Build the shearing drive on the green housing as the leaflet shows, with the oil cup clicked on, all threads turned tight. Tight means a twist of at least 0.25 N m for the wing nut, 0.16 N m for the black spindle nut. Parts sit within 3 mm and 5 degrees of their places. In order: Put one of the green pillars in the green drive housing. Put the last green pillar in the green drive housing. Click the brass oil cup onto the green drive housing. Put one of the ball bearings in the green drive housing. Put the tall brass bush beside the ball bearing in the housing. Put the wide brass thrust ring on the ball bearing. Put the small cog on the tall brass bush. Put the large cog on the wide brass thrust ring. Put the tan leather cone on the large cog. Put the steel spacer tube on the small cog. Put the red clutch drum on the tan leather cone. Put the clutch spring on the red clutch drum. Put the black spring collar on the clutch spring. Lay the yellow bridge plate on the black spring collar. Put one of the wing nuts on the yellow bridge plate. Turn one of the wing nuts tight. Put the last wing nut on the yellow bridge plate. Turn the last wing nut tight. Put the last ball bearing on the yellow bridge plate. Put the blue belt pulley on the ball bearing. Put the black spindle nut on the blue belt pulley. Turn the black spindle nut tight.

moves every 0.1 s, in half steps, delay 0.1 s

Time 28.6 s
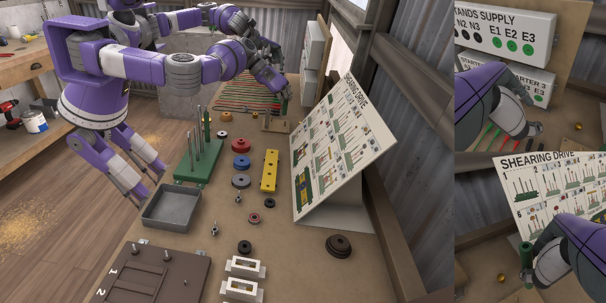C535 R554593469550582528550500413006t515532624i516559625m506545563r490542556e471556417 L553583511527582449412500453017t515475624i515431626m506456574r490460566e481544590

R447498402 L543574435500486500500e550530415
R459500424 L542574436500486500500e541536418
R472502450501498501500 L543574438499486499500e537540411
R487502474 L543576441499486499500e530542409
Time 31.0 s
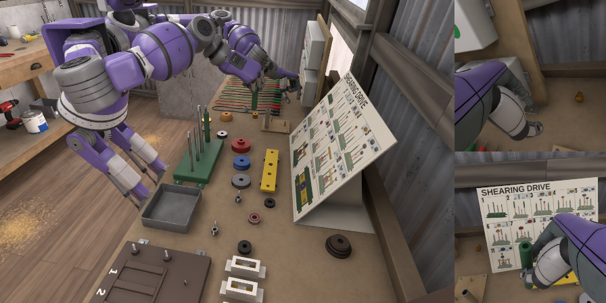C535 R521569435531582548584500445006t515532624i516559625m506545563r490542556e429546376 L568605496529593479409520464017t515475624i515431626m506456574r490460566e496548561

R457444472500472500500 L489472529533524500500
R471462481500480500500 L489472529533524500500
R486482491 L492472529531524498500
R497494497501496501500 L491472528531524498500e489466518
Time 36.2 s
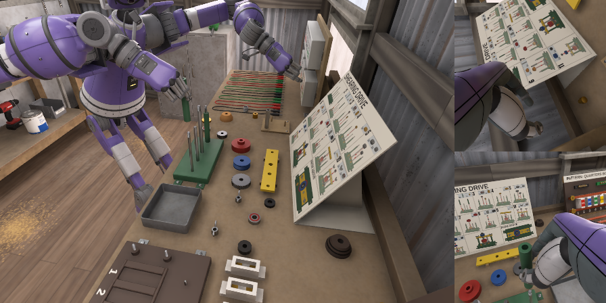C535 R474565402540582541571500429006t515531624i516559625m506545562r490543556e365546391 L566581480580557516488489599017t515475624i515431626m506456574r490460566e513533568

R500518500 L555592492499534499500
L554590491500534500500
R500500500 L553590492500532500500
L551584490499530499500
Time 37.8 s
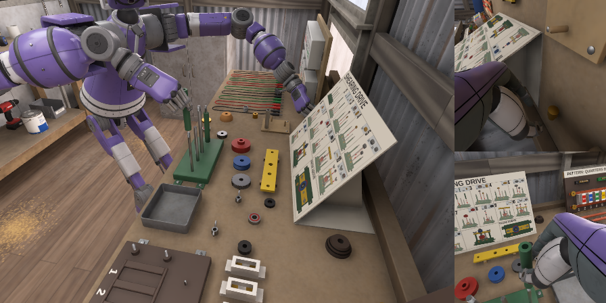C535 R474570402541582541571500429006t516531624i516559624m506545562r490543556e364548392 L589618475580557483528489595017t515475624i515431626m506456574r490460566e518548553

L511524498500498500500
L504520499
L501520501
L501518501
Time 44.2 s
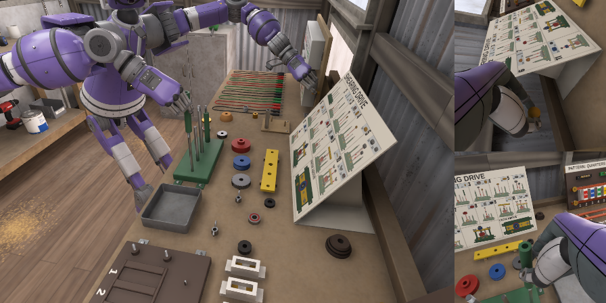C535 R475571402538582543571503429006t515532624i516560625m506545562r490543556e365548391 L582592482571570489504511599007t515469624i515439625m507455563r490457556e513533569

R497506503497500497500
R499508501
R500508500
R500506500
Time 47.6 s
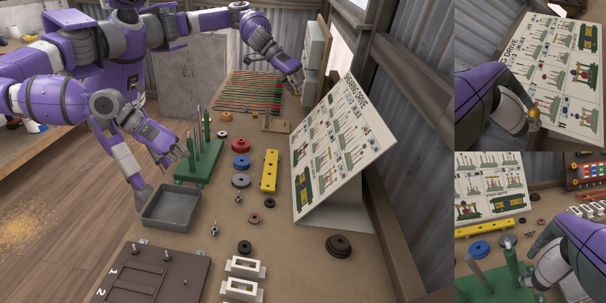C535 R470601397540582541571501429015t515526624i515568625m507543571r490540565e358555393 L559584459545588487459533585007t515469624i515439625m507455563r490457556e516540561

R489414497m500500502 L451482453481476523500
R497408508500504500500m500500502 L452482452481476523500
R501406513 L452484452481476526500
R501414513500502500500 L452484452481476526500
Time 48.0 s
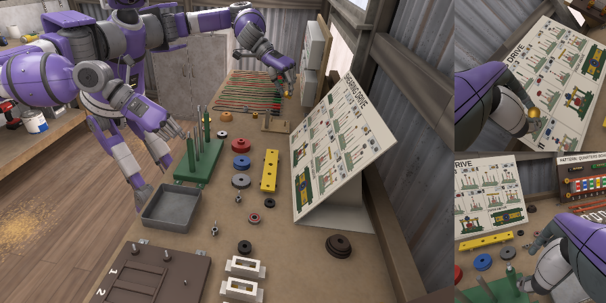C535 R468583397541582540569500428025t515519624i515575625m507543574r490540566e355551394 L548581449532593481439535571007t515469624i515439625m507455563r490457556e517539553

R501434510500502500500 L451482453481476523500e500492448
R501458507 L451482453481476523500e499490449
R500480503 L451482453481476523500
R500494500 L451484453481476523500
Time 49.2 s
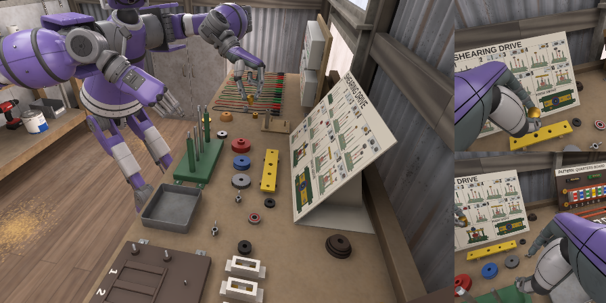C535 R468570399542582539568500427026t515519624i515575625m507543575r490540566e357548394 L516570418501587450402511516007t515469624i515439625m507455563r490457556e514539520

L463490466487482518500
L475492477491488511500
L488496490
L496500496499500501500
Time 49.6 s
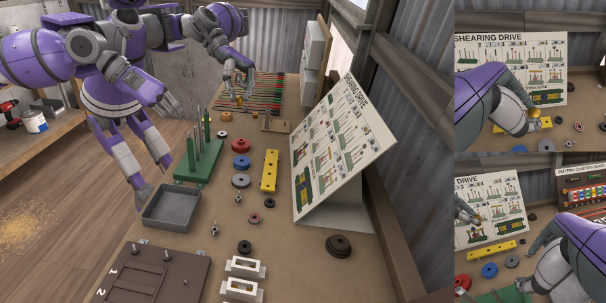C535 R468571399542582540568500427026t515519624i515575625m507543575r490540566e357548394 L509568412498582443400500504007t515469624i515439625m507455563r490457556e510539511

L500500500499500501500
hold
hold
B499499501
B493497504
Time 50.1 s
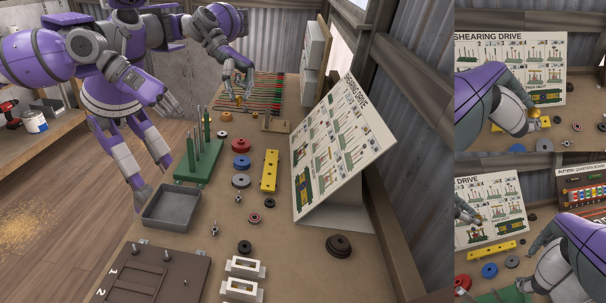C535 R468570399542582540568500427026t515519624i515575625m507543575r490540566e357548394 L509568412497582442400500504007t515469624i515439625m507455563r490457556e510540511

B482493509
B468487516
B456481522
B447477527
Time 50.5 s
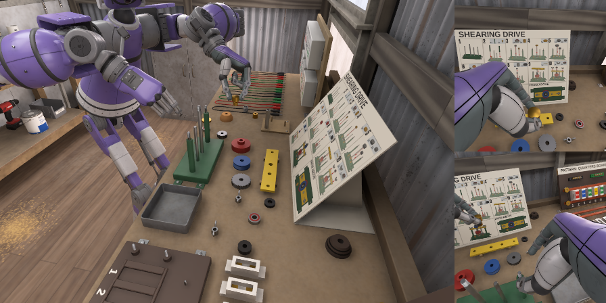C535 R465571402540582541570501429026t515519624i515575625m507543575r490540566e353548394 L506568416498582443400499502007t515469624i515439625m507455563r490457556e503540515

B443476529
B441475531
B445476528
B450478526
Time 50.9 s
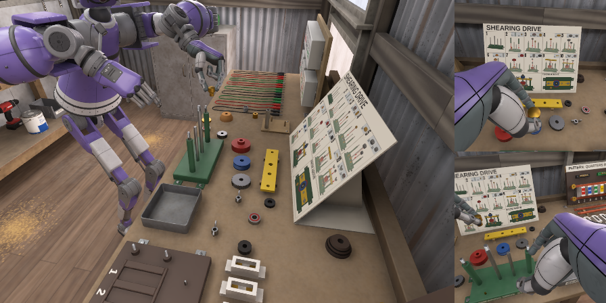C535 R448570414537582544576500435026t515519624i515575625m507543575r490540566e338548397 L488568431504582442400500494007t515469624i515439625m507455563r490457556e479540530

B459483521
B470488516
B484493508
hold
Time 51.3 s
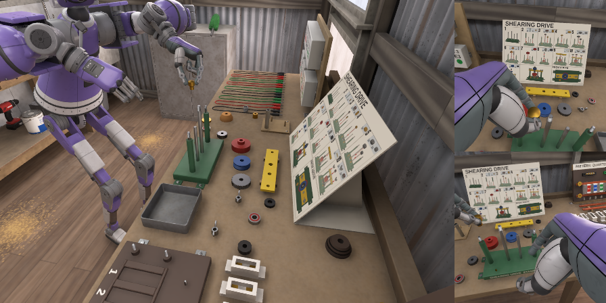C535 R435570422535582546580500440026t515519624i515575625m507543575r490540566e327548398 L474568442508582443401500487007t515469624i515439625m507455563r490457556e458540539

hold
hold
hold
hold
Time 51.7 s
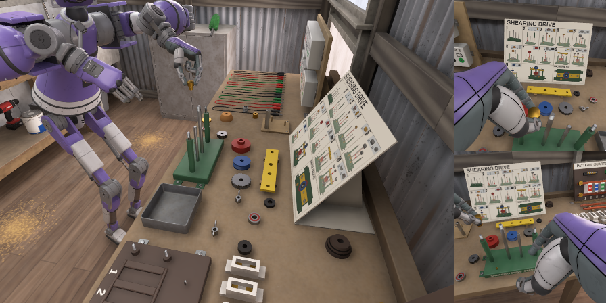C535 R435571422534582546580501440026t515519624i515575625m507543575r490540566e326548398 L474568442507582443401500487007t515469624i515439625m507455563r490457556e457540540

hold
hold
hold
hold
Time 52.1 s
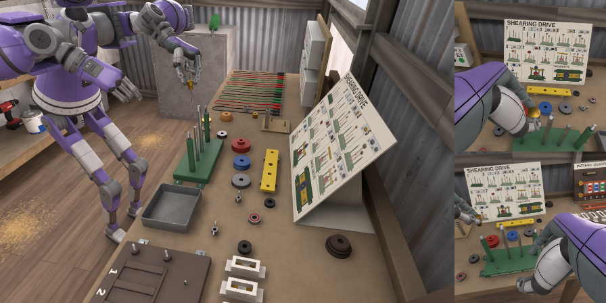C535 R435571422534582546580500440026t515519624i515575625m507543575r490540566e326548398 L474568442507582443401500487007t515469624i515439625m507455563r490457556e457540540

R493500487500504500500 L490512507500494500500
R490500474500510500500 L480530513500488500500
R488500467500512500500 L461554523500480500500
R490500469500510500500 L451572529500472500500
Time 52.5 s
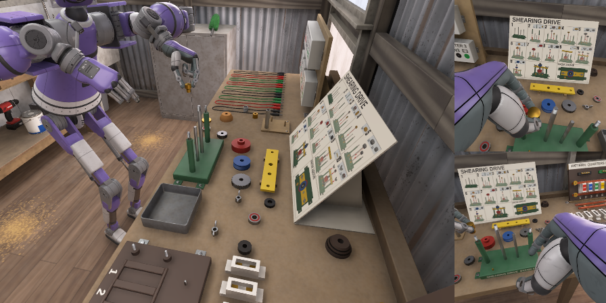C535 R434570419536582545577500437026t515519624i515575625m507543575r490540566e325548398 L471572444511582443402500481007t515469624i515439625m507455563r490457556e457541539

R492500480500508500500 L462588521500468500500e491540467
L489592505500466500500e487542460
L515596489503466500500e480548450
L528604480503466500500e475556447
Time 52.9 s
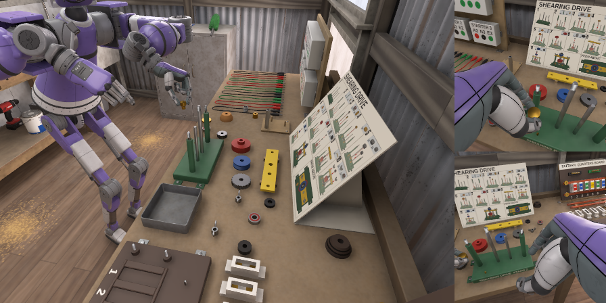C535 R432570415538582543574500433026t515519624i515575625m507543575r490540566e322548398 L466590447523582447409500459007t515469624i515439625m507455563r490457556e456549534

L532596476500470500500e471554448
L529590478500472500500e469550452
L522570485500480500500
L510548493
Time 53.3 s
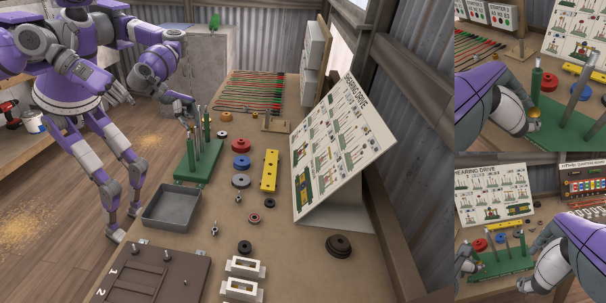C535 R433570415538582543574500433026t515519624i515575625m507543575r490540566e322548398 L472610443534582454419500441007t515469624i515439625m507455563r490457556e450560523

L504522499
R500500500
hold
hold
L499502501
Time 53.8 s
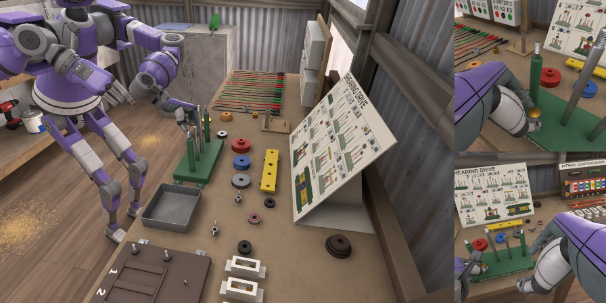C535 R433570415538582543574500433026t515519624i515575625m507543575r490540566e323548398 L473614442535582454420500439007t515469624i515439625m507455563r490457556e448564521

L499506501
L499510501500498500500
L500512500
L500512500
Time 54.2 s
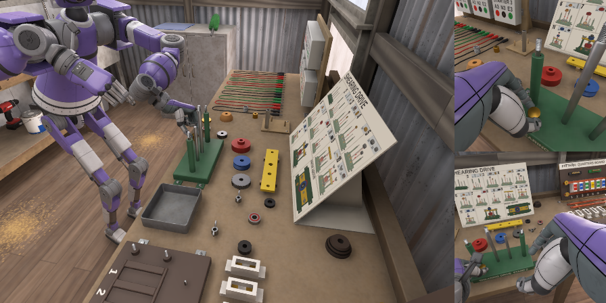C535 R433570415538582543574500433026t515519624i515575625m507543575r490540566e323548398 L473615442535582455421500439007t515469624i515439625m507455563r490457556e448565521

L500512500
L500510500
L500508500
hold
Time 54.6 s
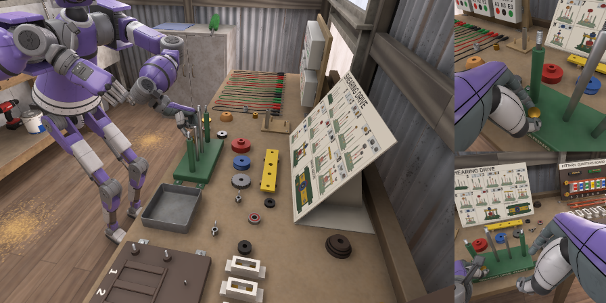C535 R432570415538582543574500433026t515519624i515575625m507543575r490540566e322548398 L473618442535582455421500439007t515469624i515439625m507455563r490457556e447566521

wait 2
Lt500495499i501506499
Lt501500500i500501500
Lt500501500i500499500
Lt500502500i500498500
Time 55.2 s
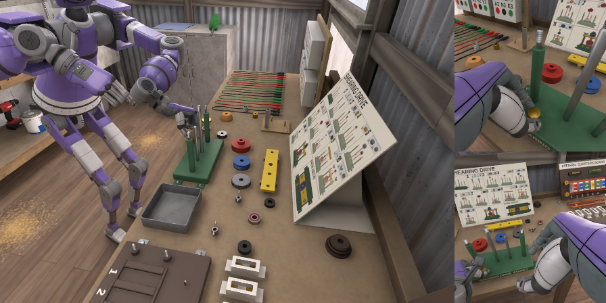C535 R432570415538582543574500433026t515519624i515575625m507543575r490540566e323548398 L473618442535582455421500439008t515470624i515439626m507455563r490457556e447566521

Lt500502500i500498500
Lt500502500i500497500
Lt500502500i500496500m500500501r500501501
Lm500502504r500502505
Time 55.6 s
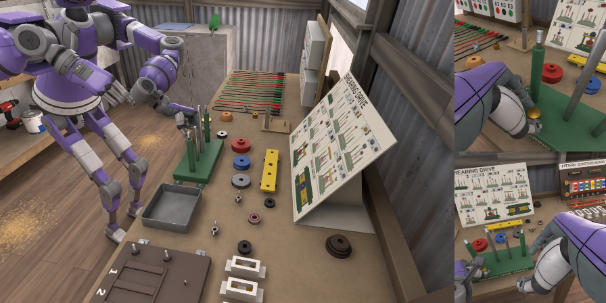C535 R433570415538582543574500433026t515519624i515575625m507543575r490540566e323548398 L473618442535582455421500439012t515472624i515436626m507455563r490457556e447566521

Lm500501507r500503506
Lt500501500m500502508r500502507
Li500499500m500502504r500501506
Lm500501503
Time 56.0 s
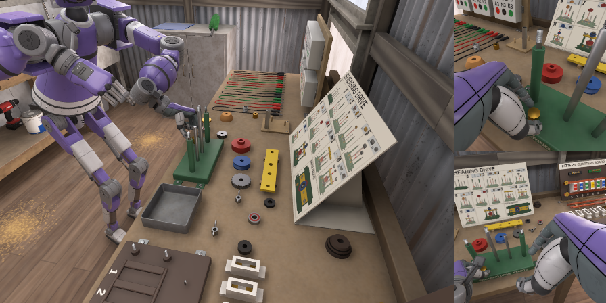C535 R433570415538582543574500433026t515519624i515575625m507543575r490540566e323548398 L473618442535582455421500439014t515473624i515433626m507457569r490460562e447566521

L500498500m500500502
L500494500
L500488500m500499501
L500482497m500499501
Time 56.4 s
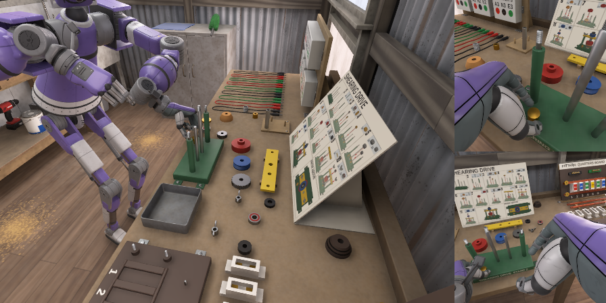C535 R433570415538582543574500433026t515519624i515575625m507543575r490540566e323548398 L473617442535582455421500439014t515474624i516432626m507458573r490460566e447566521

L500480497t500496500i500506500
L500482497m499499501
L499488499t500496500i500506500
L500494500t500496500i500506500
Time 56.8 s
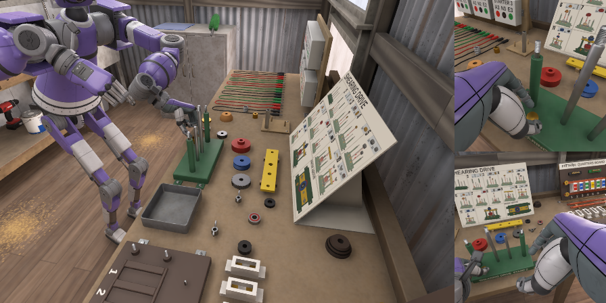C535 R432570415538582543574500433026t515519624i515575625m507543575r490540566e323548398 L473614442535582455421500439010t515471624i516436626m507457574r490460566e448565521

L500498500i500506500
Lt500497500i501507500
L500502500t500496500i501507499
Lt500496500i501507499
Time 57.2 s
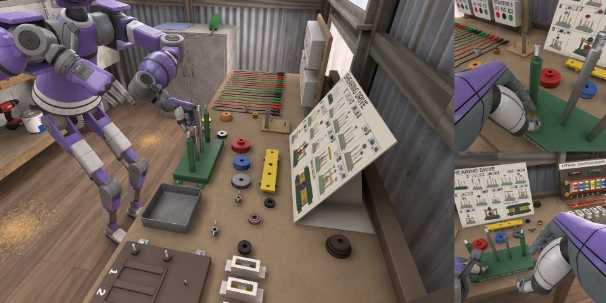C535 R433570415538582543574500433026t515519624i515575625m507543575r490540566e323548398 L473613442535582455421500439003t515468624i516443626m506456574r490460566e448564521

L500504500t500496500
L500506500t500496500
L500510500t500496500i500501500e499498499
L500510500t500496500
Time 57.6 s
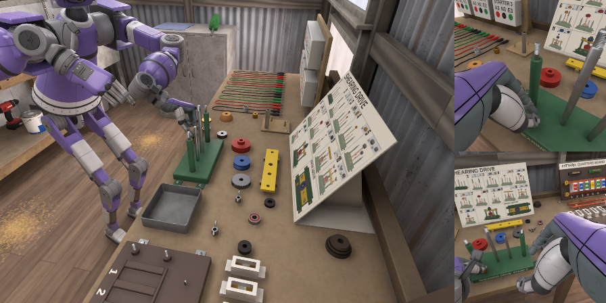C535 R432570415538582543574500433026t515519624i515575625m507543575r490540566e323548398 L473614442535582455421500439000t515463624i517449625m506456574r490460566e448565521

L499512499t500495500
L500518500t500497499i500502499
L499522499t500494498i501505498m501500498r500500498
L499526499t500490497i501509497m501500497r500500497
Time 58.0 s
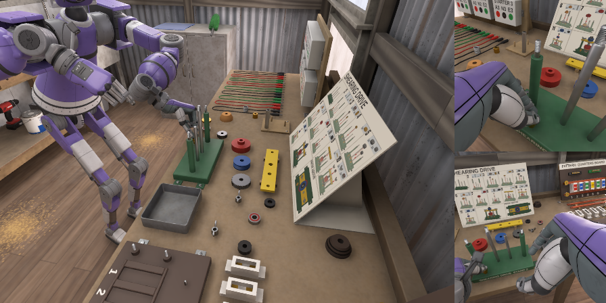C535 R432570415538582543574500433026t515519624i515575625m507543575r490540566e322548398 L473614442536581454421500439000t515461625i517449625m506456574r490460566e448565520

Lt501486495i502513495
L497524500t501487496i502512496m500500497r500500497
L497520500t501487495i502512495m500500497r500500497
L499512499m500500497
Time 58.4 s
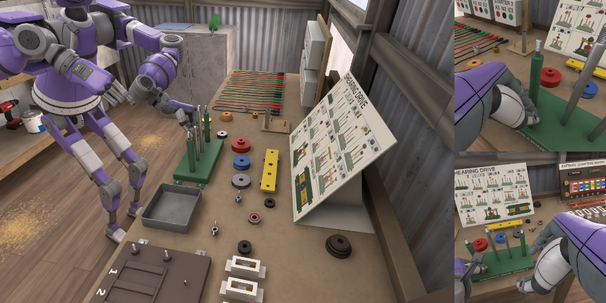C535 R432570415538582543574500433026t515519624i515575625m507543575r490540566e322548398 L474615442536581454421501439000t515461625i517450625m507456571r490460562e447565520

L497502497m500500497r500499497
L497494497
L499490499t501489496i501509496r500500499
L500490500t501499499i500498500m500500502r500501503
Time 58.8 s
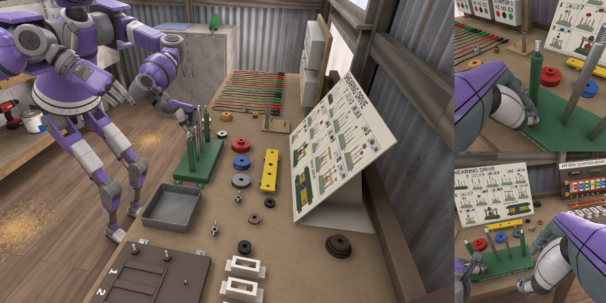C535 R433571415538582543574500433026t515519624i515575625m507543575r490540566e322548398 L473615442535582455421500439000t515461624i517450625m507456567r490459559e448565520

L500492500t501511500i499485501m500500506r500501506
Lt500515500i498481500m500500506r500501506
Li498484500m500500505r500500505
Lt500507500
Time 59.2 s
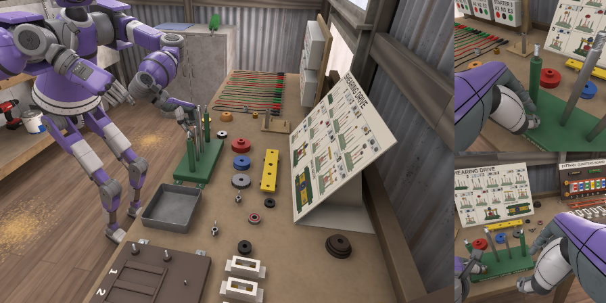C535 R432570415538582543574500433026t515519624i515575625m507543575r490540566e322548398 L473613442535582455421500439006t515468624i516439625m507457572r490460564e448564521

L500502500
hold
L500508500
L500512500
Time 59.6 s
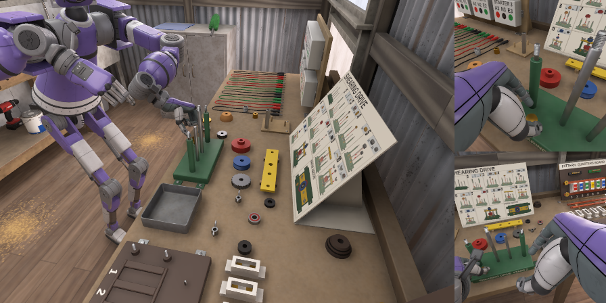C535 R432570415538582543574500433026t515519624i515575625m507543575r490540566e322548398 L473613442535582455421500439017t515475624i515431625m507457574r490460566e448564520

L500518500
L500520500
L500520500e497504497
L500514500
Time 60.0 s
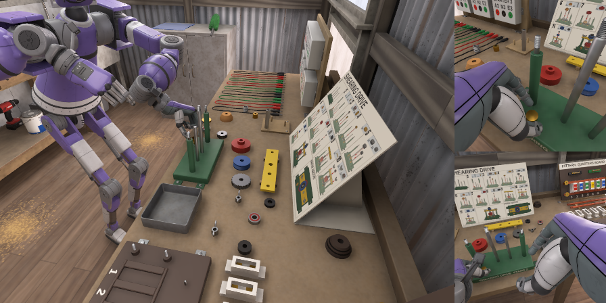C535 R432570415538582543574500433026t515519624i515575625m507543575r490540566e322548398 L473616442535582455421500439017t515475624i515431625m507457574r490460566e447566520

L500506500
hold
hold
Lt500497500i500502500
Lt500492500i500508500
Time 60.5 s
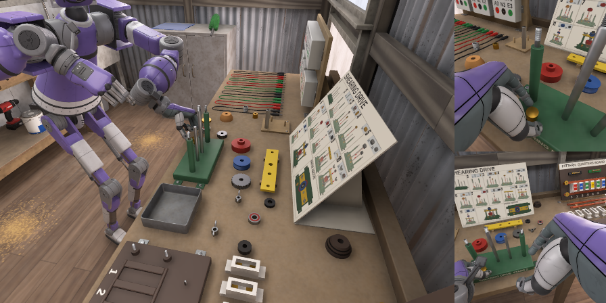C535 R433570415538582543574500433026t515519624i515575625m507543575r490540566e322548398 L473618442535582455421500439017t515475624i515431625m507457574r490460566e447566520

Lt500496500i500505500
Lt500496499i500504499m500500498r500499498
Lt500496499i500503499m500500497r500500497
Lm500500497
Lm500500497r500500497
Lm500500497
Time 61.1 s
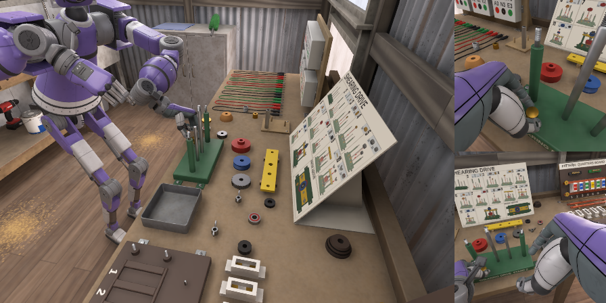C535 R432570415538582543574500433026t515519624i515575625m507543575r490540566e322548398 L473618442535582455421500439008t515469624i515437625m507456571r490460564e447566520

Lr500499498
Li500503499
Lr500499499
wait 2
L500498500
L500496500
L500494500
L500494500
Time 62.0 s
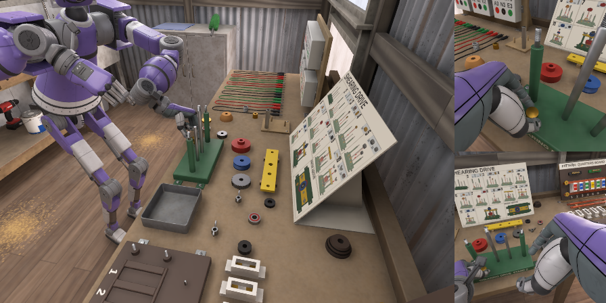C535 R433570415538582543574500433026t515519624i515575625m507543575r490540566e322548398 L473618442535582455421500439008t515469624i515437625m507456569r490458561e447566520

L500494500
hold
hold
hold
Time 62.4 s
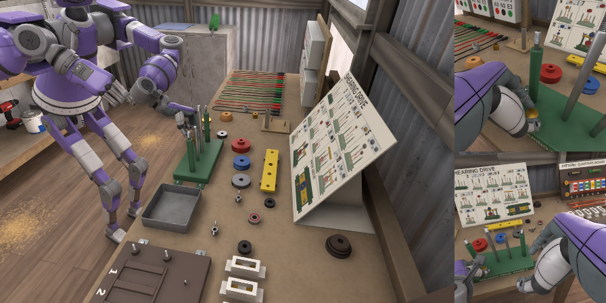C535 R433570415538582543574500433026t515519624i515575625m507543575r490540566e322548398 L473617442535582455421500439008t514469624i515437625m507456569r490458561e447566520

Lt501498500i500501500
Lt501500500i500499500
Lt500501500
Lt500502500i500498500
Lt500502500i500498500
Lt500502500
Lt500502500i500498500m500500502r500501502
Lt501502500m500501503r500501504
Lm500501503r500501504
Li500499500m499500502
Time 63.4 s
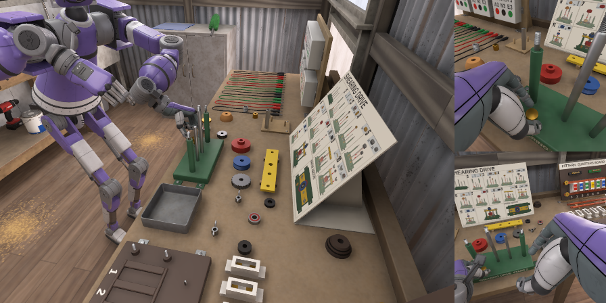C535 R432570415538582543574500433026t515519624i515575625m507543575r490540566e322548398 L473617442535582455421500439013t515473624i515433625m507457571r490459564e447566520

R503504506500502500500 L496496507t500501500m499500502r500500502
R511512517500506500500 L487490518
R521528535500514500500 L479478530m500499502
R535544555499522501500 L473464539
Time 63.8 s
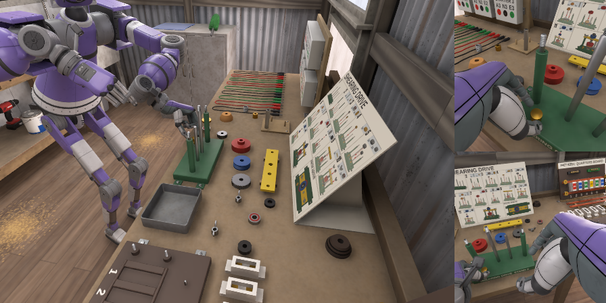C535 R434572417540582542572500431026t515519624i515575625m507543575r490540566e323548398 L471616444535582455421500439014t515474624i516432625m506457573r490460566e448565521

R546554569499528501500 L494462549500504500500t500503500i500498500e530476546
R548558575500530500500 L530474565500510500500e540474578
R550556577501530499500 L563492576500516500500e542480600
R551558578501532499500 L581502581500518500500e536484614
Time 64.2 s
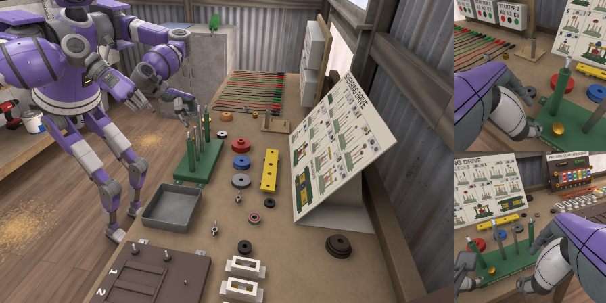C535 R443583431546582533558501418026t515519624i515575625m507543575r490540566e339552397 L473609456533582453418500443018t515476624i516431625m506456574r490460566e454562532

R550558577500532500500 L585510579501518501500e526488615
R551560578500532500500 L588510579500518500500e517488615
R551560575500532500500 L584512578500520500500e508492608
R550558577500532500500e624536568 L584510578500520500500e499490602
